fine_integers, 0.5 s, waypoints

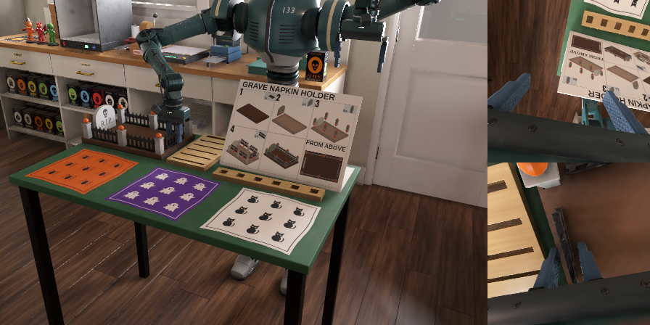R 404 -246 41, -1 -1 -100, 2 -100 1, 28. L 374 371 373, 0 0 -100, 0 -100 0, 110. Base. Camera 1633 599 634, -82 -38 -42, -43 90 2
40417,-24598,4063,31317,306,-104,2823,37406,37096,37346,-31413,-24,-3,11000,0,0,0

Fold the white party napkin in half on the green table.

40417,-24598,5463,31359,300,-142,2823,37423,37070,37375,-31412,-22,-4,11000,-9,50,9
